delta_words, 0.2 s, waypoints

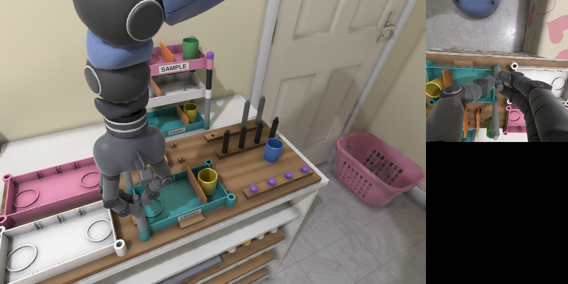R -119 417 299, -3 100 -2, -90 -4 -44, 4, tips 0 -14 175, 15 11 177, -15 14 178. Base. Camera 577, 4 66 75, 100 -6 0

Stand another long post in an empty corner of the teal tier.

R down 10 away 1 tipaway 0 close 4t500513494i500493497m500487495 B500500500
